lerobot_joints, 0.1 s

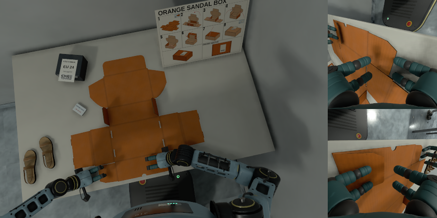R joints 12 40 -63 121 48 -57 -35, 251 12 23, -5 60 -80, -6 79 60, 40, tips 19 -28 113, 19 29 113, -19 29 113, -19 -28 113. L joints 66 94 -129 123 114 -16 -88, 236 253 15, 17 -59 -79, -21 76 -61, 40, tips 19 28 113, 19 -29 113, -19 -29 113, -19 28 112. Torso joints 721. Base. Camera 251 -39 1118, 22 -3 -98, -13 -99 0
{"right_j1.pos": 11.5, "right_j2.pos": 40.2, "right_j3.pos": -62.9, "right_j4.pos": 120.6, "right_j5.pos": 48.1, "right_j6.pos": -56.5, "right_j7.pos": -34.9, "right_grip.pos": 36, "right_thumb_x.pos": 18.6, "right_thumb_y.pos": -27.6, "right_thumb_z.pos": 112.6, "right_index_x.pos": 18.6, "right_index_y.pos": 28.5, "right_index_z.pos": 112.7, "right_middle_x.pos": -18.6, "right_middle_y.pos": 28.5, "right_middle_z.pos": 112.7, "right_ring_x.pos": -18.6, "right_ring_y.pos": -27.6, "right_ring_z.pos": 112.7, "left_j1.pos": 66.3, "left_j2.pos": 93.7, "left_j3.pos": -128.7, "left_j4.pos": 123.2, "left_j5.pos": 114.4, "left_j6.pos": -15.6, "left_j7.pos": -88.2, "left_grip.pos": 36, "left_thumb_x.pos": 18.6, "left_thumb_y.pos": 27.8, "left_thumb_z.pos": 112.5, "left_index_x.pos": 18.6, "left_index_y.pos": -28.6, "left_index_z.pos": 112.7, "left_middle_x.pos": -18.6, "left_middle_y.pos": -28.7, "left_middle_z.pos": 112.9, "left_ring_x.pos": -18.6, "left_ring_y.pos": 28.0, "left_ring_z.pos": 112.3, "t1.pos": 721.1, "forward.pos": 0.0, "left.pos": 0.0, "turn_left.pos": 0.0}

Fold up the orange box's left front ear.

{"right_j1.pos": 11.0, "right_j2.pos": 40.1, "right_j3.pos": -63.2, "right_j4.pos": 118.6, "right_j5.pos": 49.1, "right_j6.pos": -54.4, "right_j7.pos": -37.0, "right_grip.pos": 44, "right_thumb_x.pos": 18.6, "right_thumb_y.pos": -44.1, "right_thumb_z.pos": 117.3, "right_index_x.pos": 18.6, "right_index_y.pos": 29.0, "right_index_z.pos": 112.8, "right_middle_x.pos": -18.6, "right_middle_y.pos": 29.0, "right_middle_z.pos": 112.8, "right_ring_x.pos": -18.6, "right_ring_y.pos": -43.1, "right_ring_z.pos": 118.2, "left_j1.pos": 65.0, "left_j2.pos": 92.9, "left_j3.pos": -128.2, "left_j4.pos": 124.5, "left_j5.pos": 108.6, "left_j6.pos": -12.4, "left_j7.pos": -80.2, "left_grip.pos": 37, "left_thumb_x.pos": 18.6, "left_thumb_y.pos": 28.9, "left_thumb_z.pos": 112.9, "left_index_x.pos": 18.6, "left_index_y.pos": -29.5, "left_index_z.pos": 113.2, "left_middle_x.pos": -18.6, "left_middle_y.pos": -29.3, "left_middle_z.pos": 113.3, "left_ring_x.pos": -18.6, "left_ring_y.pos": 29.8, "left_ring_z.pos": 113.2, "t1.pos": 719.7, "forward.pos": 0.0, "left.pos": -0.1, "turn_left.pos": 0.0}
